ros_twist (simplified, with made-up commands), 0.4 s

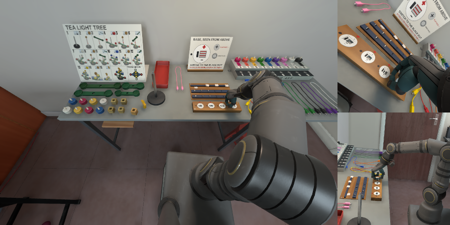R 384 -94 33, -18 0 -98, 98 3 -18, 0, tips 14 32 90, 16 44 92, 6 37 57. Base. Camera 10 165 478, 56 5 -83, 9 -100 0

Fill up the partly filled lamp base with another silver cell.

twist: {linear: {x: -0.001, y: 0.021, z: -0.016}, angular: {x: 0.00, y: 0.00, z: -0.04}}
gripper: {position: 0.000}
thumb: {thumb_x: 0.000, thumb_y: 0.000, thumb_z: 0.000}
index: {index_x: 0.000, index_y: 0.000, index_z: 0.000}
middle: {middle_x: 0.000, middle_y: 0.000, middle_z: 0.000}
cmd_vel: {linear: {x: 0.000, y: 0.000}, angular: {z: 0.000}}
